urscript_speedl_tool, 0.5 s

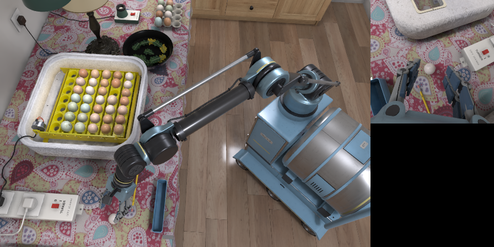R -240 1001 204, -34 86 -39, -77 -1 64, 64. Camera 1117, 2 88 48, 100 -2 0

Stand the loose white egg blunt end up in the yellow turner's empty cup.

speedl(in_tool([-0.019, -0.007, 0.092, 0.00, 0.00, 0.01]), a=5)
rq_move(142)
